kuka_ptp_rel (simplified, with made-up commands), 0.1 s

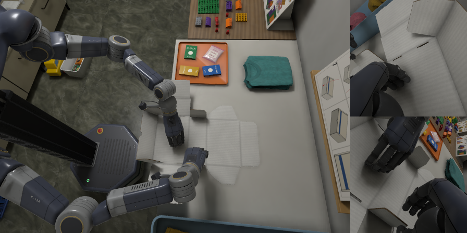R joints 19 73 -69 40 94 -70 -83, 656 -111 97, 23 -5 -97, 0 100 -5, 26, tips 15 26 124, 21 67 126, 4 67 126, -12 68 121, -28 70 109. L joints 26 57 -77 67 80 -58 -44, 541 23 17, 1 -1 -100, -27 96 -1, 79, tips 15 0 124, 21 -94 125, 4 -94 125, -12 -95 121, -27 -96 107. Torso joints 528. Base. Camera 654 -251 901, -11 38 -92, 99 9 -8

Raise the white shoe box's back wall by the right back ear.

R: PTP_REL {A1 -1.13, A2 -0.15, A3 -1.10, A4 -2.53, A5 1.45, A6 0.40, A7 -1.40}
R: GRIP(17.9)
R: SET_thumb({thumb_x 0.0, thumb_y 1.1, thumb_z 0.0})
R: SET_index({index_x 0.0, index_y -1.1, index_z -0.9})
R: SET_middle({middle_x 0.0, middle_y -1.7, middle_z -0.9})
R: SET_ring({ring_x 0.0, ring_y -1.9, ring_z 0.0})
R: SET_little({little_x -0.1, little_y -1.8, little_z 0.0})
L: PTP_REL {A1 0.01, A2 -0.01, A3 -0.02, A4 0.05, A5 -0.04, A6 0.01, A7 0.06}
L: GRIP(81.3)
L: SET_thumb({thumb_x 0.0, thumb_y 0.2, thumb_z 1.1})
